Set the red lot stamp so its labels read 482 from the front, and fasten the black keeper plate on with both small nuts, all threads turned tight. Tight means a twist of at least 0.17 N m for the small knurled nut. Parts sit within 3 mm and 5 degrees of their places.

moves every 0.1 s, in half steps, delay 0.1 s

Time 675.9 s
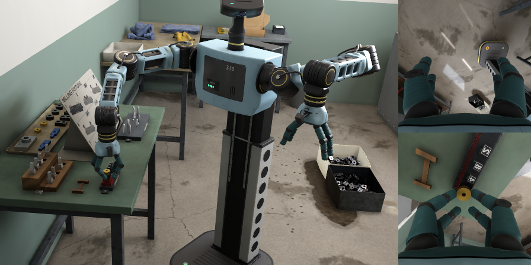C525 R430701590499600500577501563023t518479631i519518632m481515631r481485631e433623663 L585640537500600500423500564112t519566631i519434631m481434631r481566631e635589595

R494498499500544500500t500514494i500480490m500481491r500519491
R481498495499618498500t500523490i500470483m500471483r500529483
R478498497500644500500t500522490i500469482m500474484r500526484
R476498501500650500500t501522491m500479487e507496492
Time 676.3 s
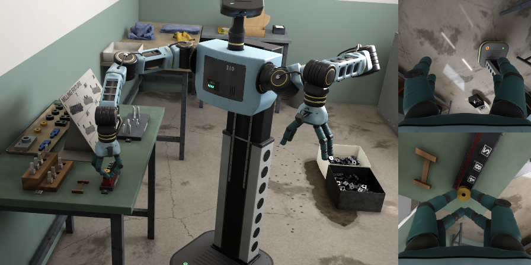C525 R427701589500600500598500518018t518482630i519516630m481505627r481495627e433624662 L585640537500600500423500564112t519566631i519434631m481434631r481566631e635590595

R476498508500650500500t501516494i500476488m500484491r500516491e504490495
R477498513498652501500t500506498i500491497m500494497r500506497e498492501
R482498516498636501500t500499500i500501500m500501500r500499500e495496504
R494498509500552500500t500497500i500503500m500503500r500497500e500500500
